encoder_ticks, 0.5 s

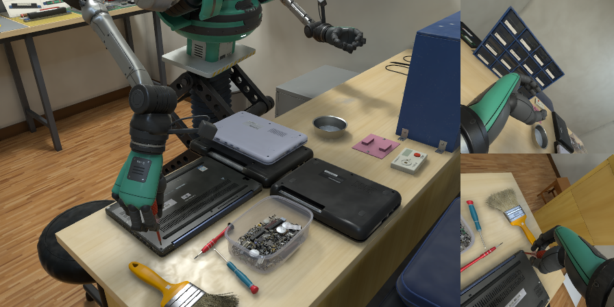R joints 29 108 -54 88 -95 53 -112, 318 -675 93, -15 23 -96, 25 -93 -26, 10, tips 16 33 124, 24 59 126, 6 57 125, -10 44 56, -22 42 50. L joints -66 59 31 137 41 22 95, 363 211 207, 37 -93 -2, -93 -36 -3, 42, tips 15 -18 124, 23 -75 126, 6 -75 125, -10 -40 66, -21 -39 60. Torso joints 228. Base. Camera 765 -1092 584, -47 72 -51, 84 54 -2
2383,3277,1429,3051,965,2656,779,10,16,33,124,24,59,126,6,57,125,-10,44,56,-22,42,50,1298,2714,2401,3611,2513,2300,3128,42,15,-18,124,23,-75,126,6,-75,125,-10,-40,66,-21,-39,60,228,0,0,2048

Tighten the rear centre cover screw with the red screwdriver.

2455,3302,1328,3049,1141,2462,147,1,17,50,118,22,50,122,6,52,123,-10,44,56,-21,42,50,1298,2714,2400,3611,2513,2300,3128,42,15,-18,125,23,-75,126,6,-75,125,-10,-41,66,-21,-39,60,229,0,0,2048
